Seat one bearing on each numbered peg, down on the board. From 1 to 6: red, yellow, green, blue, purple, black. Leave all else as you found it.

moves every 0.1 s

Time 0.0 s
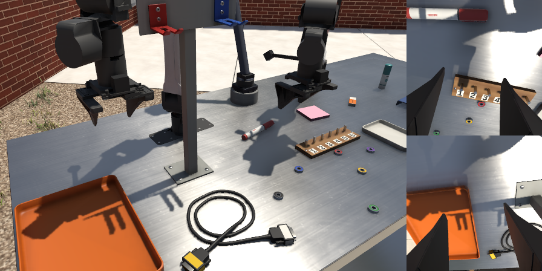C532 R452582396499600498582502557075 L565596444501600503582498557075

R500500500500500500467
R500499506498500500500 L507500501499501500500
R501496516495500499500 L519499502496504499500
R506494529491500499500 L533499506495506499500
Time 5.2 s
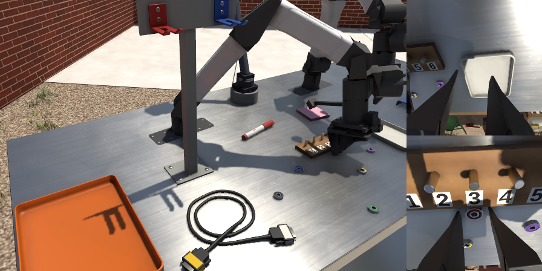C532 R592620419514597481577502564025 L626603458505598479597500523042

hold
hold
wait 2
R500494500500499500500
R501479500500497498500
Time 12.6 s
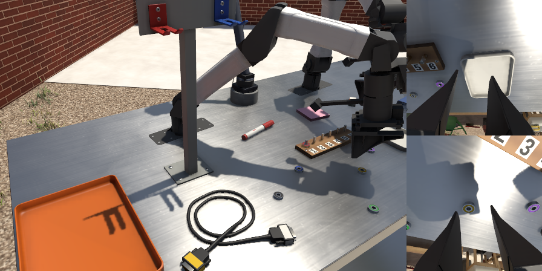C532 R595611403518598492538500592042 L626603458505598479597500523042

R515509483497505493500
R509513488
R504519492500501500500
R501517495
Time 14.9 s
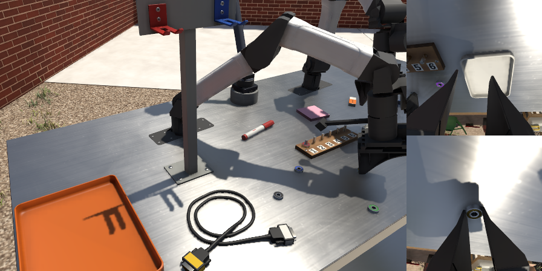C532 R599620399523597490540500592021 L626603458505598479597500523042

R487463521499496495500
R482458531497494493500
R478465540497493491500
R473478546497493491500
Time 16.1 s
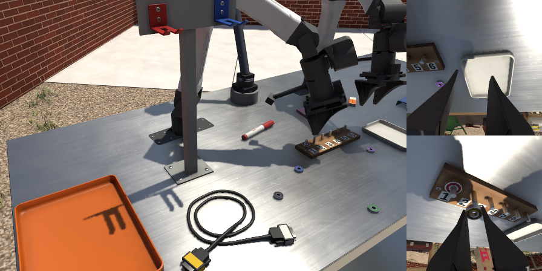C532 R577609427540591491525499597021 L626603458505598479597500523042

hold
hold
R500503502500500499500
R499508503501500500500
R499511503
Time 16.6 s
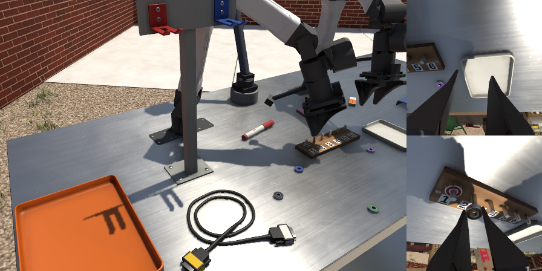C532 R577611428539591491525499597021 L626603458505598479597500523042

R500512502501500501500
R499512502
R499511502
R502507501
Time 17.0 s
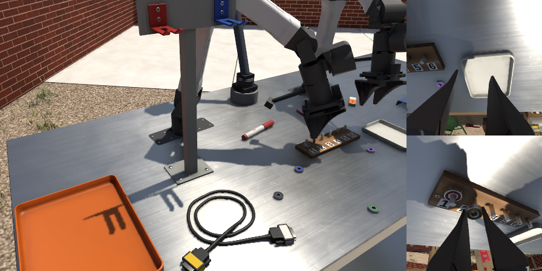C532 R577612427540591491525499597021 L626603458505598479597500523042

R507504500
R510504499
R512504499501500501500
R507504498502500507500
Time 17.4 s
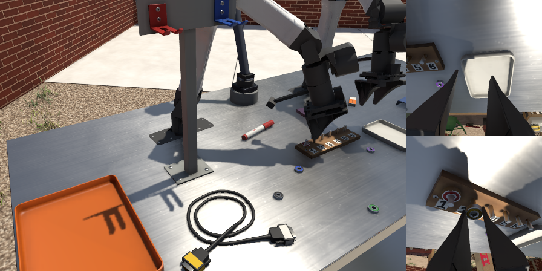C532 R578613428537593492525498597021 L626603458505598479597500523042

R503504500502499513500
R502506501503499516500
R500508501503500515500
R500507501502500511500
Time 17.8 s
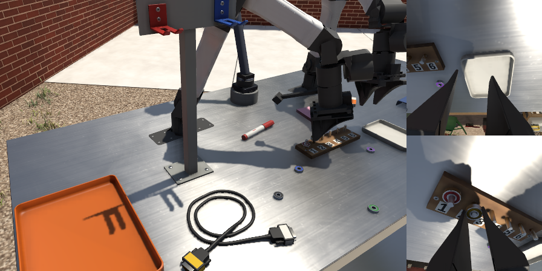C532 R578614428520598496524499597021 L626603458505598479597500523042

hold
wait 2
R500504501
R499507501
R499510501
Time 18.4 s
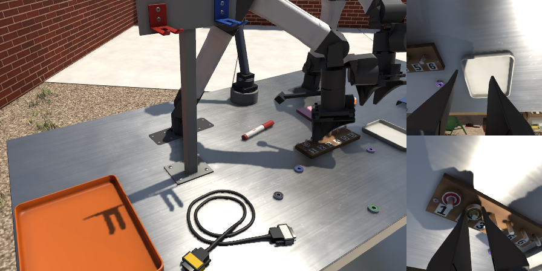C532 R578615428516599496524500597021 L626603458505598479597500523042

R498513501499499502500
R497514501
R497514502
R497511502500500502500
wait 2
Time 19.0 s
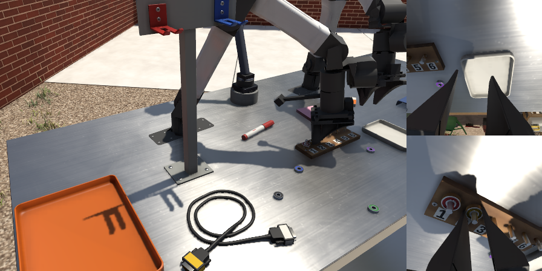C532 R578617428516599496524500597021 L626603458505598479597500523042

R497511501500500502510
R497511501500500502508
R497511502
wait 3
R500495499499500500500
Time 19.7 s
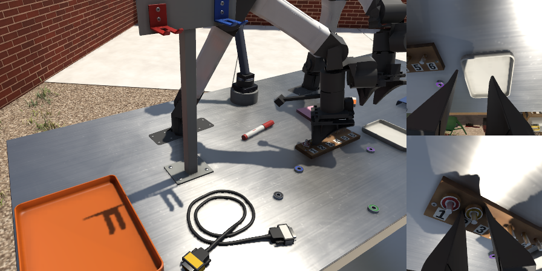C532 R578617428516599496524500597029 L626603458505598479597500523042

R503481496499501499500
R506475490498505499500
R511474481497510498500
R515479468496515497500
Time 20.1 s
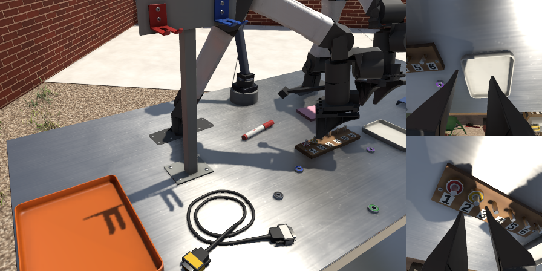C532 R580610424516598493531501595029 L626603458505598479597500523042

R516488459495519497500
R515498455495520498500
R513503455495520498513
R512504455496520498500
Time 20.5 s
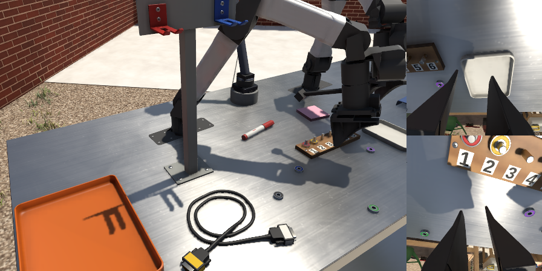C532 R586608409518597483553505585039 L626603458505598479597500523042

R512503455495520498500
R511503455495521497500
R508503455495521497500
R504504456496520498500
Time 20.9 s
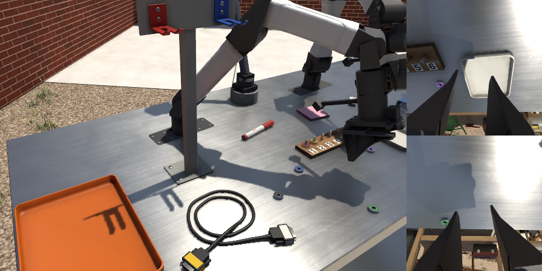C532 R591608393517595473573506568042 L626603458505598479597500523042

R503504456495520498500
R501504457495520498500
R499505458495521498500
R499509458495521497500
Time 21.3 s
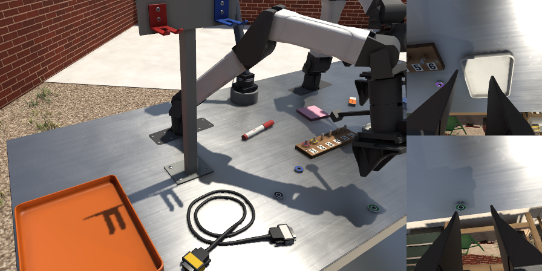C532 R592608378513592464588506548042 L626603458505598479597500523042

R499513459495520496500
R497519467495520497500
R496522476495520498500
R498520485495520498500
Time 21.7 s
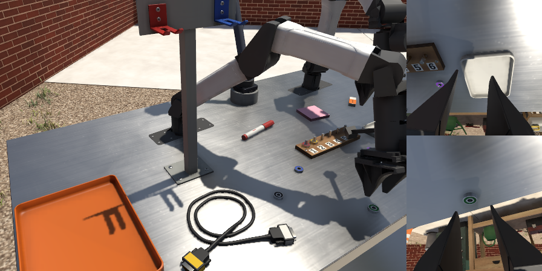C532 R592613368508589455597504524042 L626603458505598479597500523042

R499517491495518498500
R496516492497513499500
R494517493500506501500
R496514497
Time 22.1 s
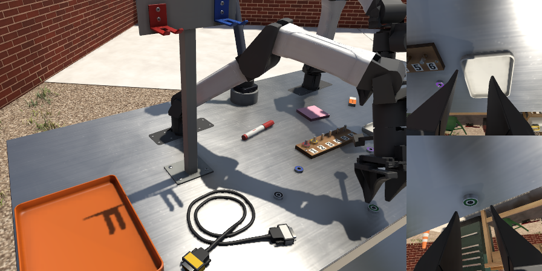C532 R592616366504588452599502511042 L626603458505598479597500523042

hold
hold
hold
R498506497500500500496
R498505496500500499500
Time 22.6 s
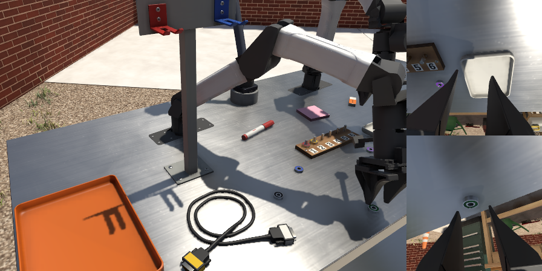C532 R592617365504587452599502511038 L626603458505598479597500523042

R497508497
R497507498
R499506498500501499500
R500504497
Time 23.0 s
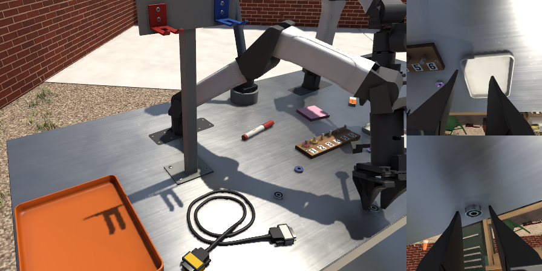C532 R591620365503588452599502511038 L626603458505598479597500523042

R499503497500501499500
R499502498500501499462
hold
R499503498
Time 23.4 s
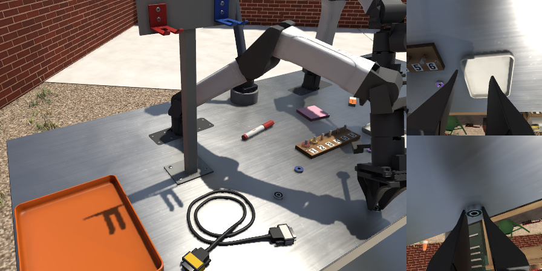C532 R592620365504588452599501511021 L626603458505598479597500523042

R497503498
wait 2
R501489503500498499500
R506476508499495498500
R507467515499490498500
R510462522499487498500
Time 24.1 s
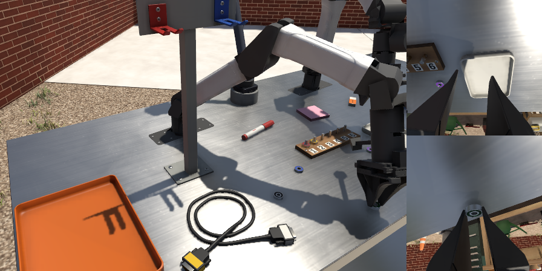C532 R592617367506588453599501516021 L626603458505598479597500523042

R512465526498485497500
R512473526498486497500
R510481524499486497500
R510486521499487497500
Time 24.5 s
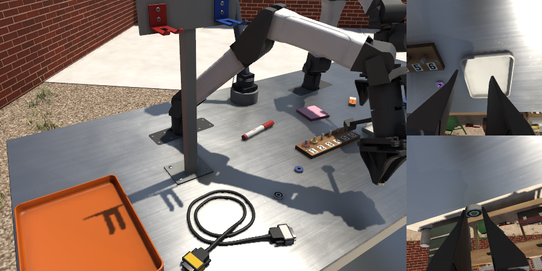C532 R596608376517587453595499532021 L626603458505598479597500523042

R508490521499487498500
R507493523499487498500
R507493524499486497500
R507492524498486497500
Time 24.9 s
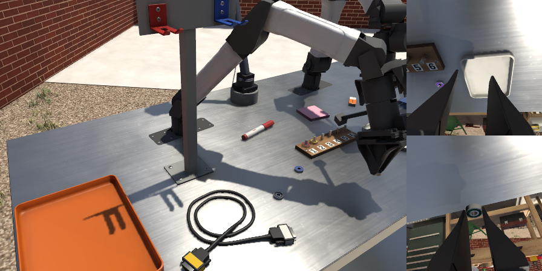C532 R598608383525587456588498547021 L626603458505598479597500523042

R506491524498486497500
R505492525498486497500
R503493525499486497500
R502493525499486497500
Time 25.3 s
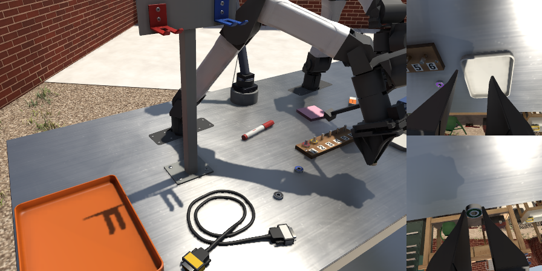C532 R599607392533585460579498561021 L626603458505598479597500523042

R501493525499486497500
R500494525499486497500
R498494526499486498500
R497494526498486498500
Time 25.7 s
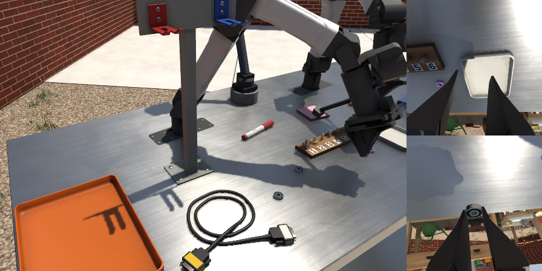C532 R598607400541585466568497573021 L626603458505598479597500523042

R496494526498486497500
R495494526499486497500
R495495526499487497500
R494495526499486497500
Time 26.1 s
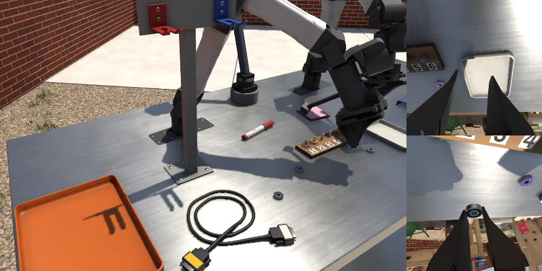C532 R595607409547584472555497583021 L626603458505598479597500523042

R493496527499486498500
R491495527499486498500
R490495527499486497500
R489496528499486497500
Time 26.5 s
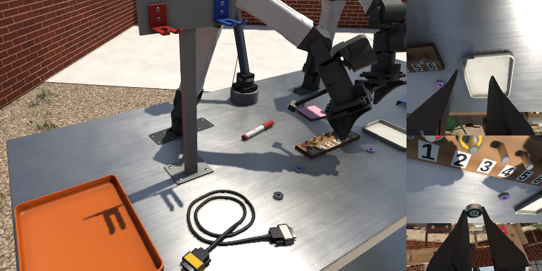C532 R592607418552583480540497591021 L626603458505598479597500523042

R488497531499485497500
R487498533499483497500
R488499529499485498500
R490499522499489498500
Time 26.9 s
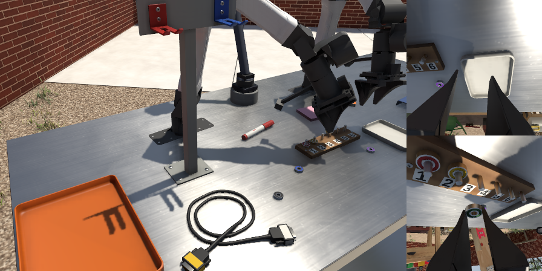C532 R586607429556582489523497597021 L626603458505598479597500523042

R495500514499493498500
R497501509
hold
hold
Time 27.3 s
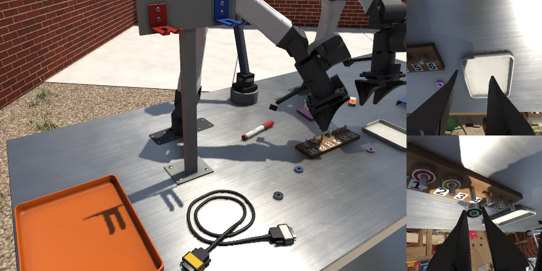C532 R585609432557582492518498598021 L626603458505598479597500523042

hold
R499505503501498500500
R498513503501498501500
R498515502501499501500
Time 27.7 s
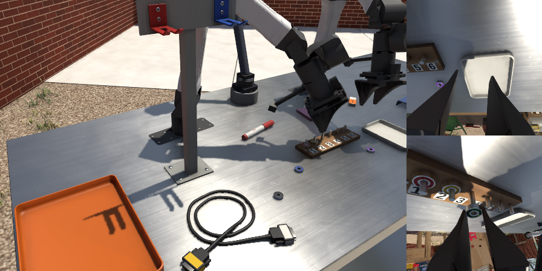C532 R584611432556582492517497598021 L626603458505598479597500523042

R500513502
R500512502
R499511501
R501508502
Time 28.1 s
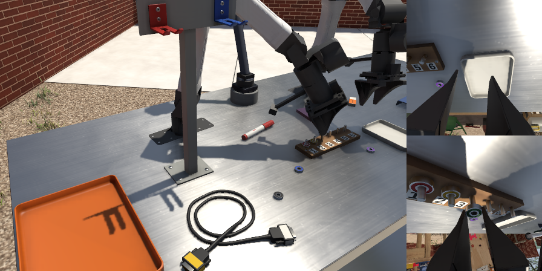C532 R585612432557582492517497598021 L626603458505598479597500523042

R503505500
R504505499
R505505501
R504504501501499504500
